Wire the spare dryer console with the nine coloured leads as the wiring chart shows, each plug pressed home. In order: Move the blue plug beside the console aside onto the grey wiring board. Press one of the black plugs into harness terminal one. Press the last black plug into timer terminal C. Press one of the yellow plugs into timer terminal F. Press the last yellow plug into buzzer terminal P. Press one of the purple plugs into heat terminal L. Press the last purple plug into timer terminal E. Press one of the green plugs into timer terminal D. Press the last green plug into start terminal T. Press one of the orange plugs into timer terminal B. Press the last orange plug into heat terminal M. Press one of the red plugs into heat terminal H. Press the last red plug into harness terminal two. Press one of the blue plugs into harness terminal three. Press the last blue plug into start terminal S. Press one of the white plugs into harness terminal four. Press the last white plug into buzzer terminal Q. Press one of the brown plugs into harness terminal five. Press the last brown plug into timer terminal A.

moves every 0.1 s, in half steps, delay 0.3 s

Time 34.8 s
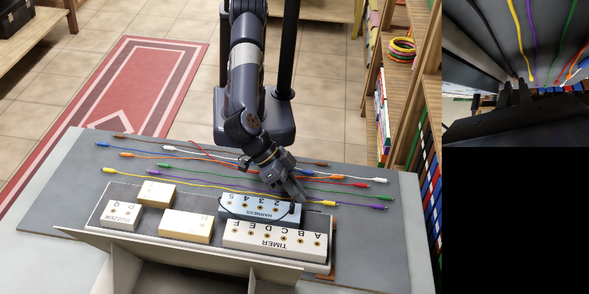C540 R555715455565568467526520594016e519638550

R509516494
R505510496500500500484
hold
hold
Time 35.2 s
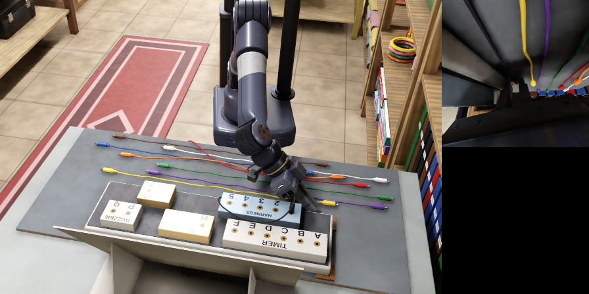C540 R560720453566568468525520595015e521640547

hold
hold
hold
R494482501
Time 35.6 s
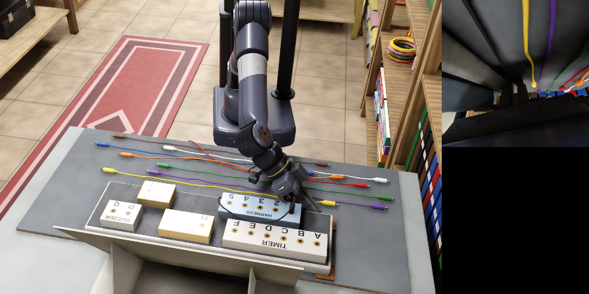C540 R560720453566568468524520595011e521641546

R489456502499500502500
R485430504494494508500
R482416504490486520500
R485416504484478531500
R490422500482474537500
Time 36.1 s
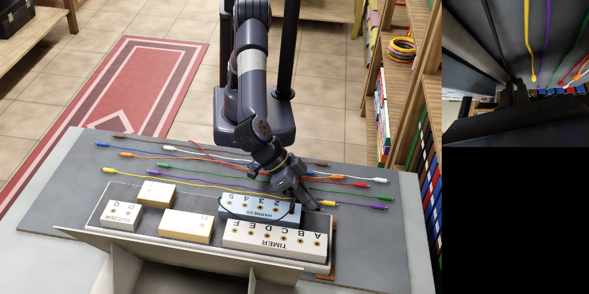C540 R558712453564570468522523595011e520638550

R491424498481472541500
R490426497479470544500
R486436492479470542500
R483446482479468542500
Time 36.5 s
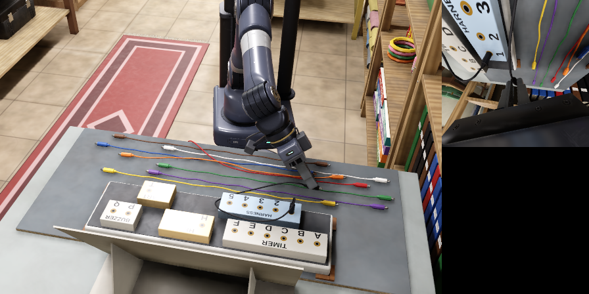C540 R556694453550581469496538593011e523635555

R479466474479470542500
R475480466479470542500
R472488461480470543500
R471494458480470543500
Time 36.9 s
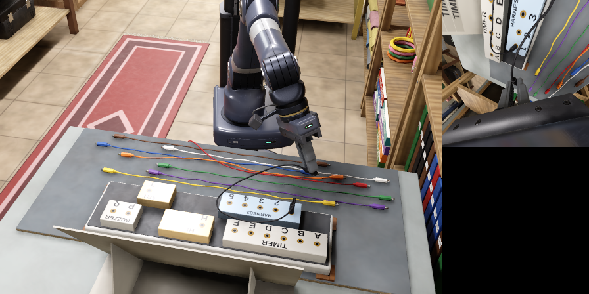C540 R552683449529589464461545580010e526635554

R473494457477470543500
R471492455477470543500
R471494455479470542500
R472494454479470542500
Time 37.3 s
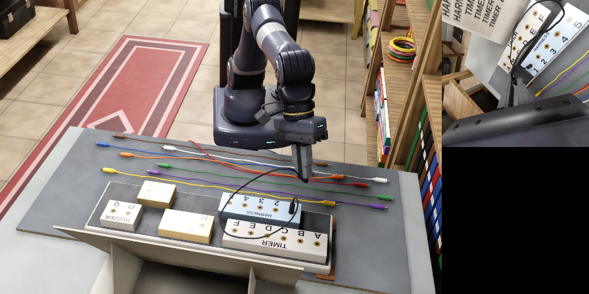C540 R546681440509589455430538561010e528639550

R473490457479470542500
R474494458479470542500
R478516466481474536500
R485540474484480528500
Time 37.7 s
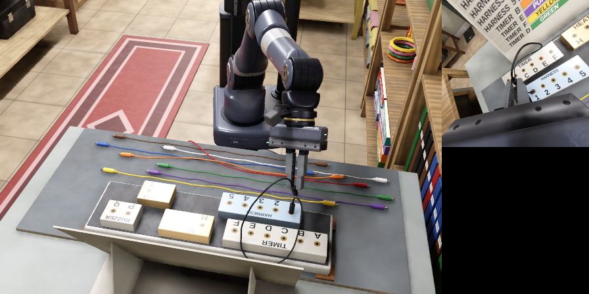C540 R540680429494581441409520537010e530641547

R492562487490488517500
R497572498496494509500
R499564502
R500546503499498502500
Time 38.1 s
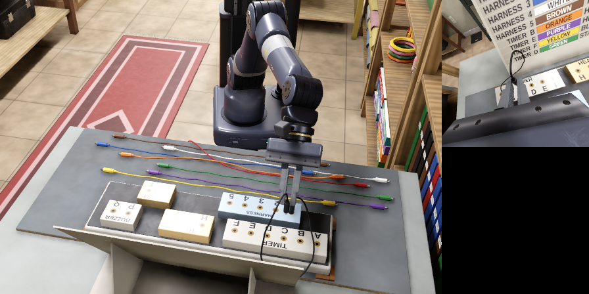C540 R537688423487571431402502521010e530641547

R500524503
hold
hold
hold
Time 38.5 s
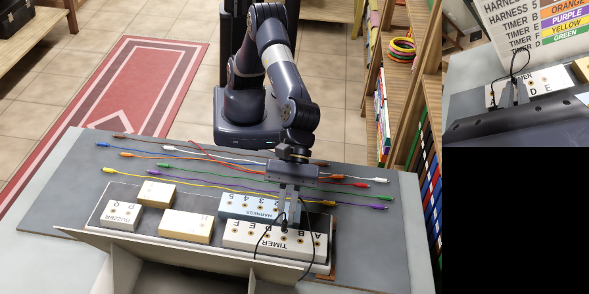C540 R537699423487570430402500519010e530642546

hold
hold
hold
R496498502
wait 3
R502510501
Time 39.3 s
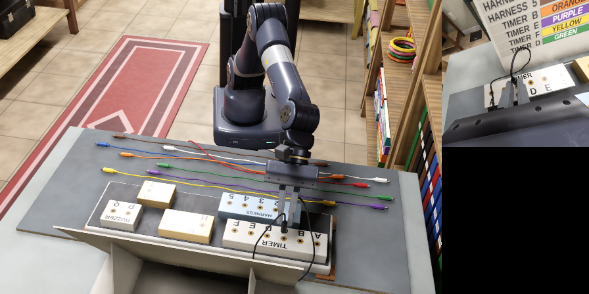C540 R537699423487570430402500519010e530642546

R506520499
R504522501
R502518501
hold
R500506503
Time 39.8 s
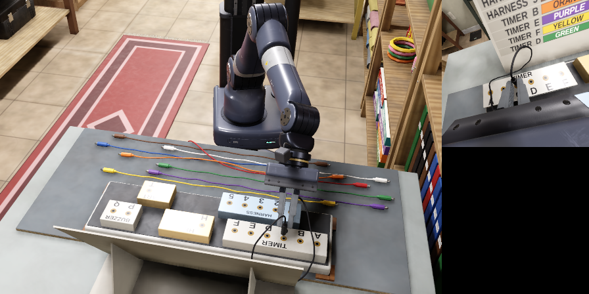C540 R538702423487570430402500519010e531642545

hold
hold
R500512503
R500520503
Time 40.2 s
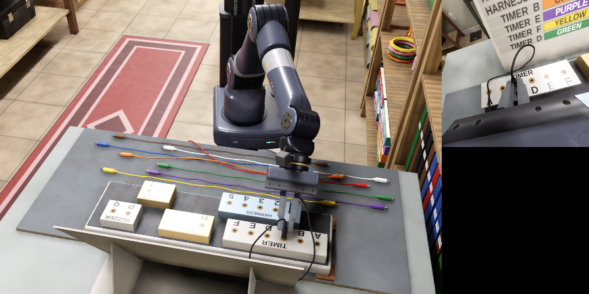C540 R538703423486570430402500519010e531642545

R500526503
R500528503
R500526503
hold
R500512503
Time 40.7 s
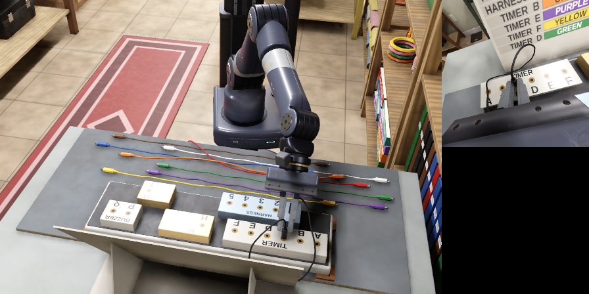C540 R538705423486569429402500519011e531642545

R500504503
R500498503
R500494503
hold
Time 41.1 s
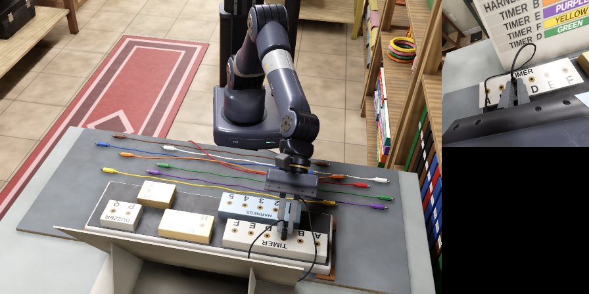C540 R538705423486569429402500519010e531642545

hold
R500494503498500499510
R500494503497500500509
R500494503
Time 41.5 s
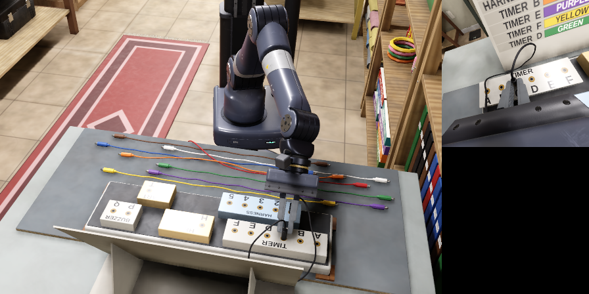C540 R538705423486571430402500519010e531643545

hold
R500490510
R503472525
R507446543
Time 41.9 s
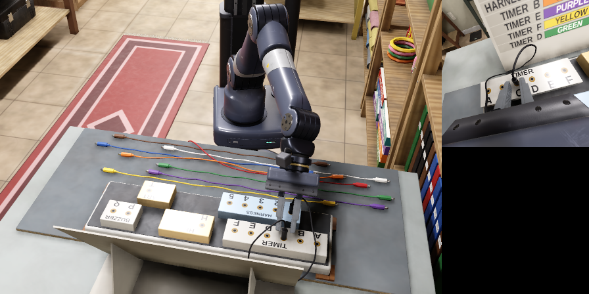C540 R538705423486570430402500519019e531642545

R510422553501500498500
R511420556506506492503
R508432556513516482500
R507456548519524472500
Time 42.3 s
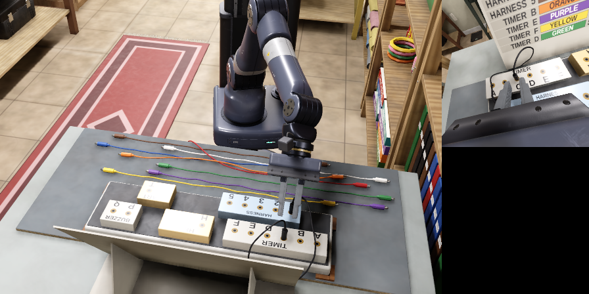C540 R540694431487570430402500519019e531636554

R507480540524530465500
R507492538526532462500
R505496536526532462500
R505496536526532462500
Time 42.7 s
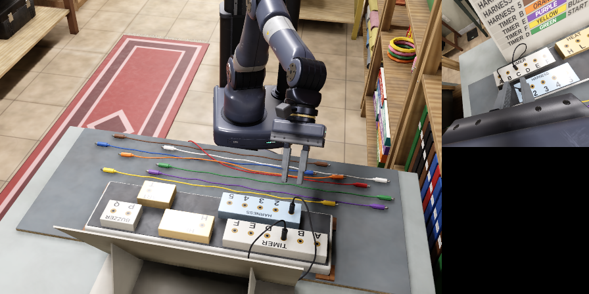C540 R542683442491581442408515536022e530633559

R509498534526532462500
R511498536526532462500
R509500537526532462500
R508500536525532461500
